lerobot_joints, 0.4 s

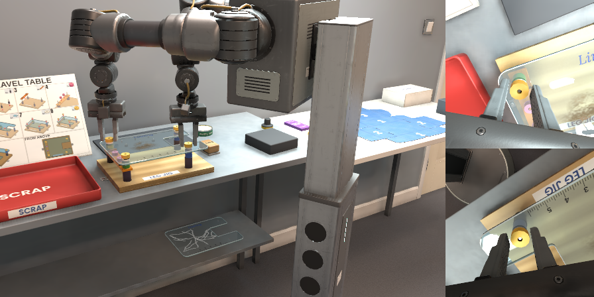R joints 97 -15 -116 109 -62 -2 -100, 337 50 956, 0 0 -100, 74 67 0, 31. L joints 90 14 -110 76 -70 5 90, 583 147 956, 0 0 -100, -89 -45 0, 32. Torso joints 840. Base. Camera -404 1159 1453, 45 -82 -36, -87 -49 2
{"right_j1.pos": 96.7, "right_j2.pos": -15.3, "right_j3.pos": -116.0, "right_j4.pos": 109.2, "right_j5.pos": -61.9, "right_j6.pos": -2.5, "right_j7.pos": -99.6, "right_grip.pos": 28, "left_j1.pos": 90.3, "left_j2.pos": 13.8, "left_j3.pos": -110.2, "left_j4.pos": 76.5, "left_j5.pos": -70.4, "left_j6.pos": 4.7, "left_j7.pos": 90.4, "left_grip.pos": 29, "t1.pos": 840.2, "forward.pos": 0.0, "left.pos": 0.0, "turn_left.pos": 0.0}

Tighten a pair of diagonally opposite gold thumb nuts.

{"right_j1.pos": 96.7, "right_j2.pos": -15.3, "right_j3.pos": -116.0, "right_j4.pos": 109.1, "right_j5.pos": -61.9, "right_j6.pos": -2.4, "right_j7.pos": -99.6, "right_grip.pos": 29, "left_j1.pos": 90.7, "left_j2.pos": 13.6, "left_j3.pos": -111.3, "left_j4.pos": 76.4, "left_j5.pos": -69.5, "left_j6.pos": 5.3, "left_j7.pos": 84.1, "left_grip.pos": 17, "t1.pos": 840.1, "forward.pos": 0.1, "left.pos": 0.0, "turn_left.pos": 0.0}
